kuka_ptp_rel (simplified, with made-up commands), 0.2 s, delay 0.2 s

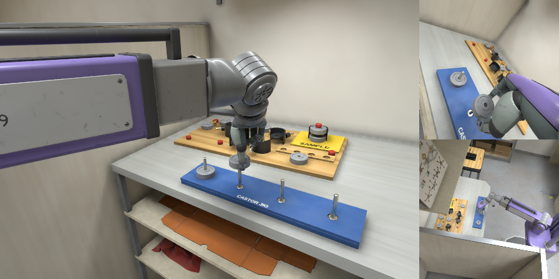R joints 24 88 56 32 -67 -60, 629 -151 95, 0 0 -100, 88 48 0, 21, tips 14 16 122, 14 73 123, 7 32 70, -8 29 64, -17 31 56. Torso joints 598. Base. Camera 167 -401 365, 74 55 -39, 57 -82 -7

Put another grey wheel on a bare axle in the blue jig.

PTP_REL {A1 -0.03, A2 -0.34, A3 -0.2, A4 0.07, A5 0.30, A6 -0.17}
GRIP(6.4)
